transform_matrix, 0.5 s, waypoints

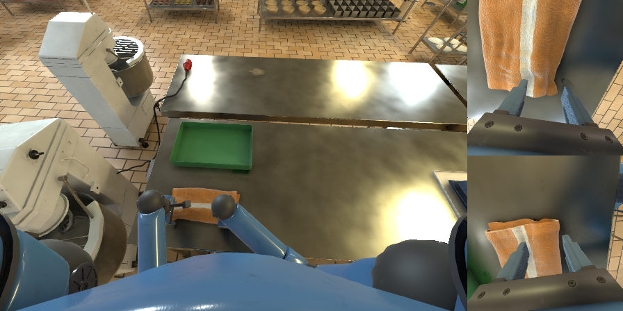R 304 28 46, 12 -1 -99, -99 5 -12, 62. L 317 251 46, 12 -1 -99, -99 5 -12, 62. Base. Head 0 57. Camera 99 0 830, 54 0 -84, 0 -100 0
right matrix: -0.050 -0.991 0.123 0.304 -0.999 0.049 -0.012 0.028 0.005 -0.123 -0.992 0.046; gripper: 0.062
left matrix: -0.047 -0.992 0.121 0.317 -0.999 0.047 -0.006 0.251 0.000 -0.121 -0.993 0.046; gripper: 0.062
base: 0.000 0.000 0.000
head: 0.001 0.999

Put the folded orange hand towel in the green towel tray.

right matrix: -0.056 -0.998 0.003 0.366 -0.998 0.056 -0.003 0.025 0.003 -0.003 -1.000 0.049
left matrix: -0.062 -0.998 -0.001 0.381 -0.998 0.062 -0.005 0.246 0.005 0.001 -1.000 0.049
head: 0.000 0.999
